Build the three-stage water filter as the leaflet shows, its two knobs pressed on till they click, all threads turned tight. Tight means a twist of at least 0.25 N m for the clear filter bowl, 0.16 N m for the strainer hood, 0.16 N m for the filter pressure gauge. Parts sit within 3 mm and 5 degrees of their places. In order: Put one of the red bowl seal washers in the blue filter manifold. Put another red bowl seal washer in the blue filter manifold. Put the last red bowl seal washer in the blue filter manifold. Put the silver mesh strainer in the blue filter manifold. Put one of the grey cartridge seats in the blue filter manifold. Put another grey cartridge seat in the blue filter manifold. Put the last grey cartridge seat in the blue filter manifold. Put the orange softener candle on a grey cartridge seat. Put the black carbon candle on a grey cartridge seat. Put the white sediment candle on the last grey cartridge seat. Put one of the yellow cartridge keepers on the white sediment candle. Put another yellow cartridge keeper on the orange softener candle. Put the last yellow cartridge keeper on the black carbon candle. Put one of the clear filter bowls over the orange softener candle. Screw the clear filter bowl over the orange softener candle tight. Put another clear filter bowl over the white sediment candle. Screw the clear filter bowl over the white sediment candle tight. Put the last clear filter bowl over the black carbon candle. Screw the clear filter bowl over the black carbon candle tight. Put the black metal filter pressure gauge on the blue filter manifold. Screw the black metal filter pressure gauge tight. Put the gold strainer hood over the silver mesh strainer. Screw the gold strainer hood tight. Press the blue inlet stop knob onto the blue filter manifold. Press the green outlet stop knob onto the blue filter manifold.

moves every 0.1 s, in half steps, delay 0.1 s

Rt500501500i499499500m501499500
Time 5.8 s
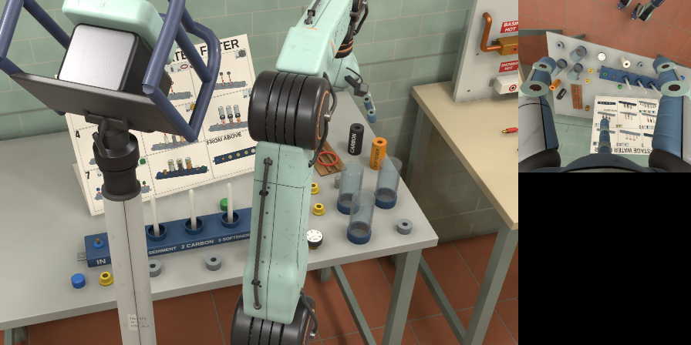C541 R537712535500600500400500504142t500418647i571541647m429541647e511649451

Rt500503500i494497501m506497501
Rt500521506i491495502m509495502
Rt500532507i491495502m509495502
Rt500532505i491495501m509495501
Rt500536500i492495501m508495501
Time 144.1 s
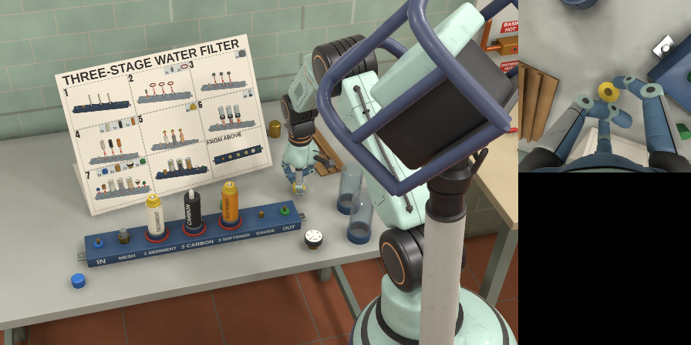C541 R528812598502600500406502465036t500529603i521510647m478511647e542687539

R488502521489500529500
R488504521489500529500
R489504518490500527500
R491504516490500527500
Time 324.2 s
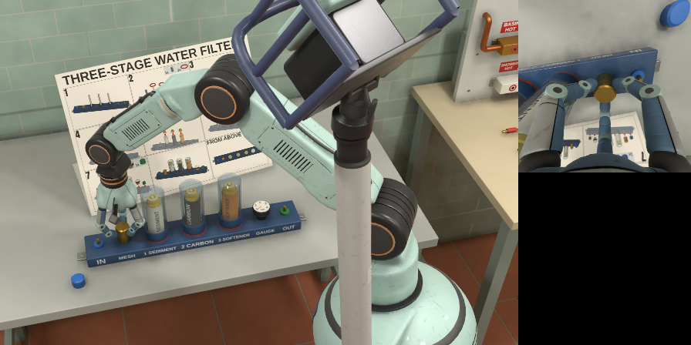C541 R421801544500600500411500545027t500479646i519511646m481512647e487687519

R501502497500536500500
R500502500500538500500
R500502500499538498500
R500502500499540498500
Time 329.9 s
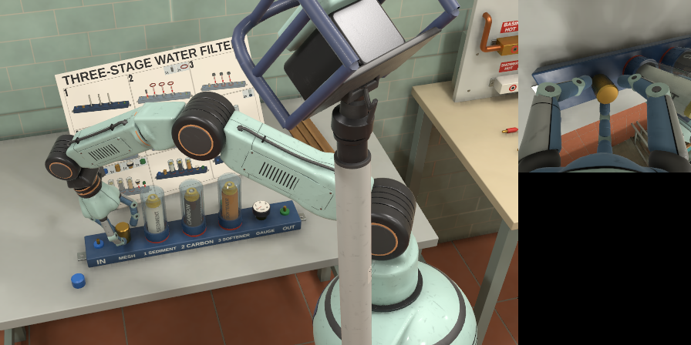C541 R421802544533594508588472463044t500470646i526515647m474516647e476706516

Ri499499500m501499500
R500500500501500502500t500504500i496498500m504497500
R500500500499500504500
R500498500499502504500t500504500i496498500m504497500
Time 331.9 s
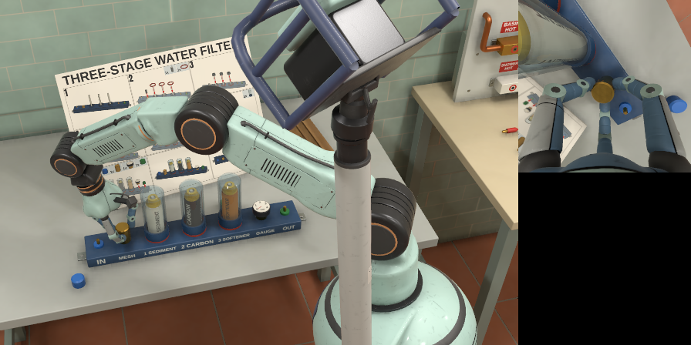C541 R420802544528596507413529461029t500476647i519510646m481511646e477703517

R500500500530598507500
R500500500530600507500i495499499
R501500502530600507500i496498500m506494497
R500500500530600507500
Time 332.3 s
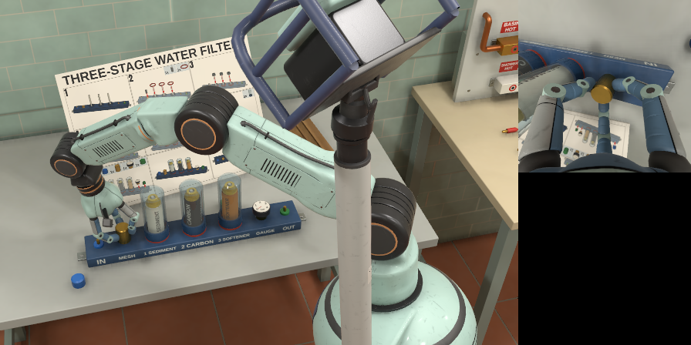C541 R420802544528596507410524537029t500476646i518511645m480510646e477703517

R500500500530600507500
R500502500530598507500
R502502499532600508500
R502502499532600506500
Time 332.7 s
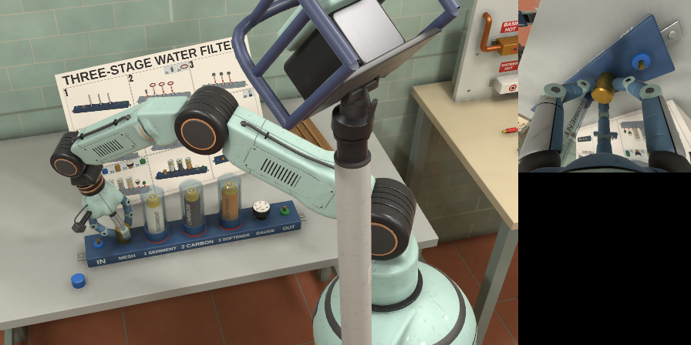C541 R421802544528596507461505592029t500477646i519511646m479511647e477703517

R500500500530600507500t500506498i494496498m509493496
R500502500530598507500t500507498i493495497m511491495
R500502500530600509500t500506498i494496497m510492495
R500500500530600509500t500505499i495497498m508492495
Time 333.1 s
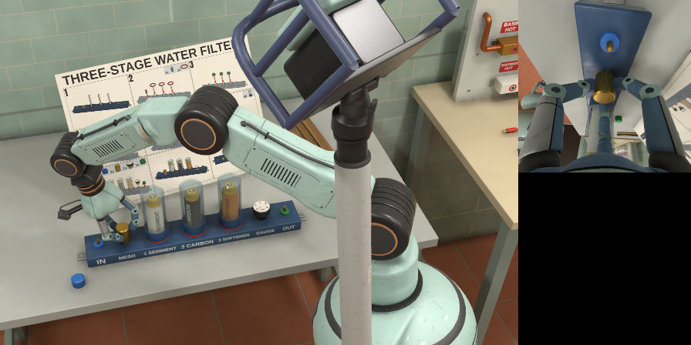C541 R421802544528596507534484593029t500479645i519511646m480512647e477703517

R500500500530600507500i494497497m509491494
R500502500532598506500t500504499i495498498m508491495
R500502500532598506500i494498498
R500502500530598507500
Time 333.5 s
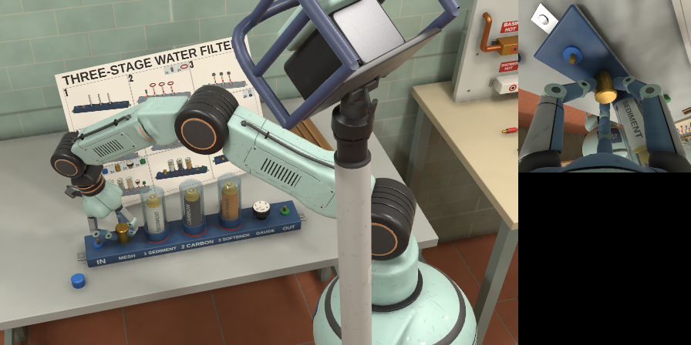C541 R421802544528596507587471539029t500478645i520511647m480512647e477703517

R500502500528592508500t500506498i492497497m509490495
R500502500518558504500i489496496m510491495
Rt500506498i488495495
Rt500505498i489496495m509493495
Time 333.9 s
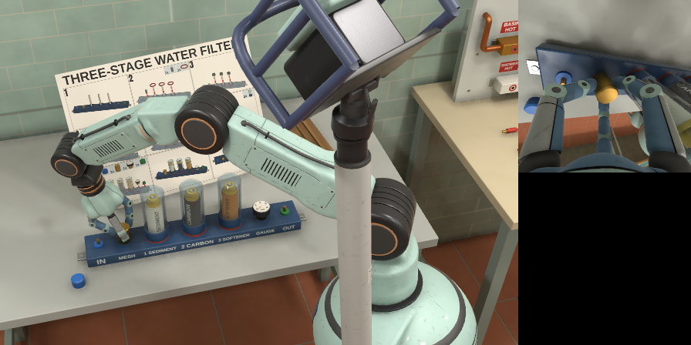C541 R420802544528596507596472493028t500479645i520511647m480510646e477703517

Rt500506498i488495494m510492495
Rt500505499i491496496m508494497
R500500500501500496500t500501500i497499499m503498499
R500500500502498493500t500499500i501501500m499501500
R500502500502496493500t500497500i503502500m497502500
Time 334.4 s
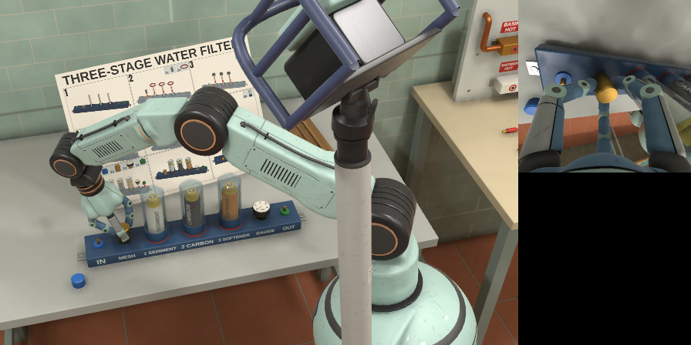C541 R420802544530595507595470494030t500478646i521512648m480511646e477704517

R502502499498488494500t500495500i504502500m496502500
R500502500485456492500t500493500i506504499m494504500
R500500500474420492500t500493500i504503499m496503500
R501500502468404492500t500497500i502502499
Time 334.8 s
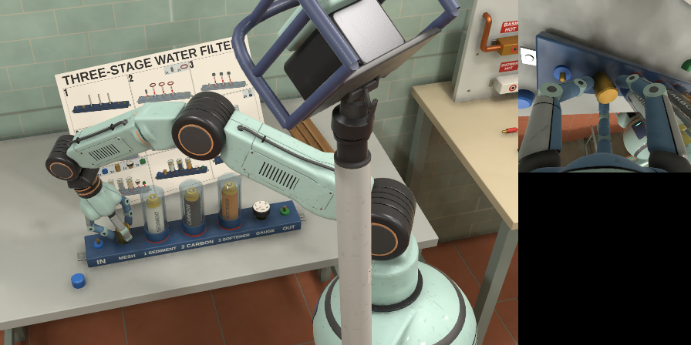C541 R421803544533594508590466528043t500471646i526515647m475514646e476706516

R500498500465402491500t500499501
R500500500465402491500
R500500500467402490500
R500500500467404490500
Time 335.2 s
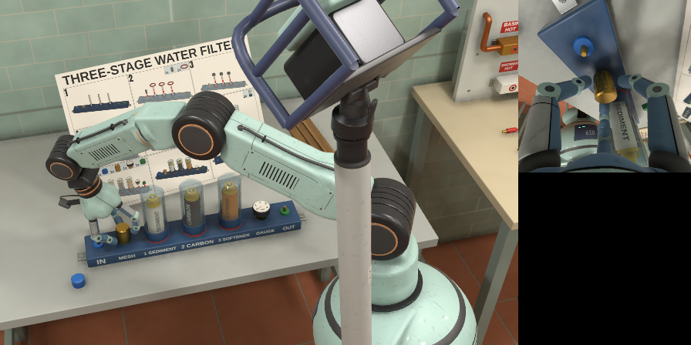C541 R421802544533594509542478588044t500470647i526515646m474515646e476706516

R500500500465404491500
R500500500465402491500
R500500500465402491500
R500500500465402491500
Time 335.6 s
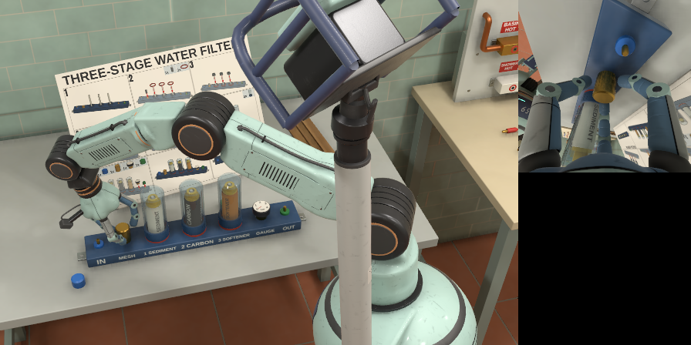C541 R421802544533594508470502595044t500470647i526515646m474515646e476706516

R500500500465402491500
R500500500466402492500
R500500500466402492500
R500500500467402490500
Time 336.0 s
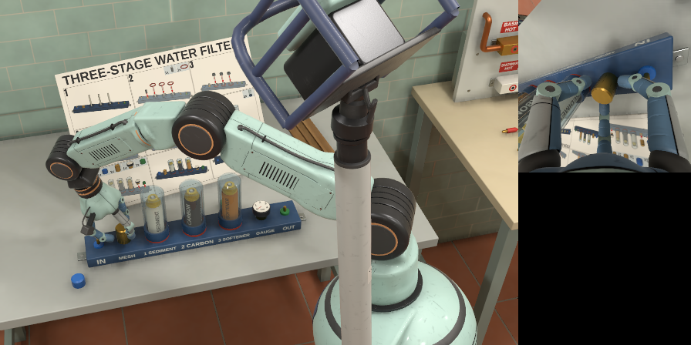C541 R421802544532594508415525546044t500470647i526515646m474515646e476705516

R500500500467402490500
R500500500465402491500
R500500500465402491500
R500500500467404490500
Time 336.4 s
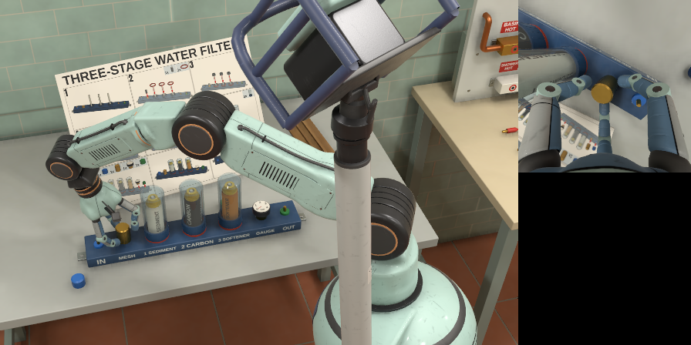C541 R421802544532594508411533470044t500470647i526515646m474515646e476706516

R500500500467402490500
R500500500465402491500
R500500500465402491500
R500500500466402492500
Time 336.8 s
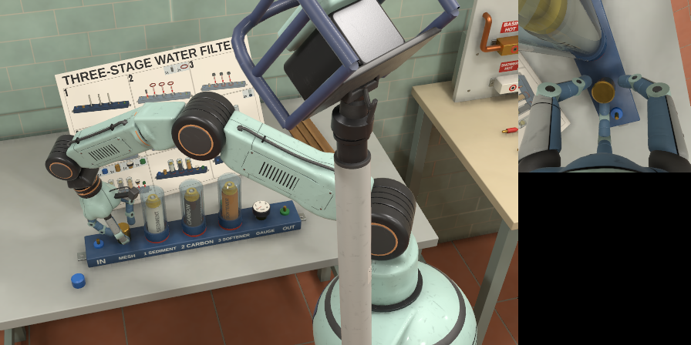C541 R421802544533594508459522411044t500470647i526515646m474515646e476706516

R500500500466402492500
R500500500467402490500
R500500500467402490500
R500500500465402491500
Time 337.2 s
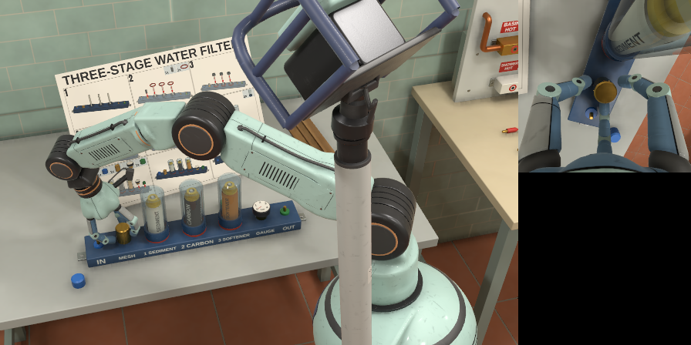C541 R421802544533594508532497405044t500470647i526515646m474515646e476706516

R500500500465402491500
R500500500466402492500
R500500500468410494500
R500500500481444494500
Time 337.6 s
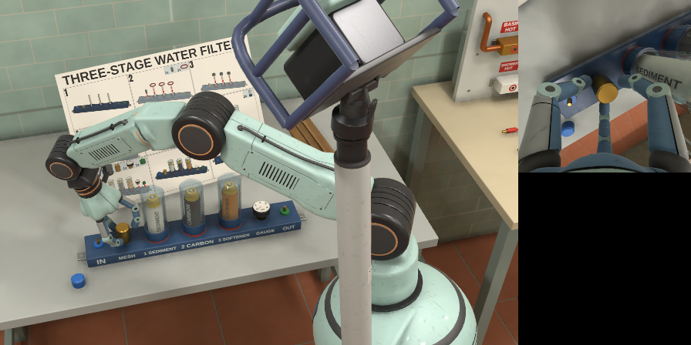C541 R421802544532594508585475454044t500470647i526515646m474515646e476706516

R500500500495480497500
hold
hold
R502500499499502503500t500505500i496498500m504498500
